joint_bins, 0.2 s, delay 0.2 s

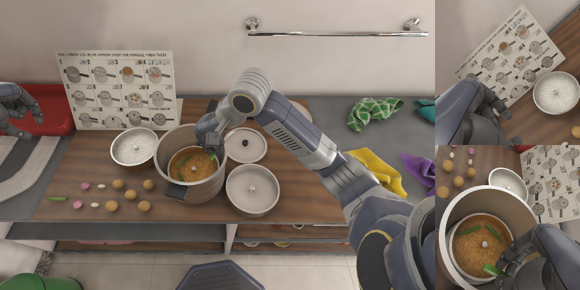R joints 27 50 -61 106 50 -97 5, 431 -48 211, -11 -15 -98, 63 76 -19, 4, tips 15 36 124, 24 55 126, 6 56 125, -10 42 58, -22 41 52. L joints 67 65 -42 105 67 -102 1, 458 342 346, 0 0 -100, -97 26 0, 15, tips 15 -26 124, 15 -68 125, 7 -43 74, -10 -41 66, -22 -39 60. Torso joints 643. Base. Head -9 54. Camera 105 -10 694, 57 -9 -82, -15 -99 0

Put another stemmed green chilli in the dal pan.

132 112 111 118 114 148 117 1 128 128 128 128 128 128 128 128 128 128 128 128 128 128 128 128 128 128 128 128 128 128 39 128 128 128 128 128 128 128 128 128 128 128 128 128 128 128 128 128 128 128 128 128
